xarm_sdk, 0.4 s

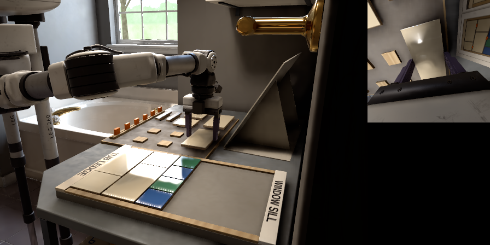R 623 377 33, 0 0 -100, 98 21 0, 76. Base. Camera 1070 -339 339, -56 77 -30, 81 58 0
arm.set_servo_cartesian([623.5, 377.0, 33.2, -179.9, 0.0, 102.3])
arm.set_gripper_position(586)
base.move(0.0, 0.0, 0.0)

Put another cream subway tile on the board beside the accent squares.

arm.set_servo_cartesian([623.7, 374.7, 49.2, -179.8, 0.0, 102.3])
arm.set_gripper_position(508)
base.move(-0.1, 0.0, 0.0)
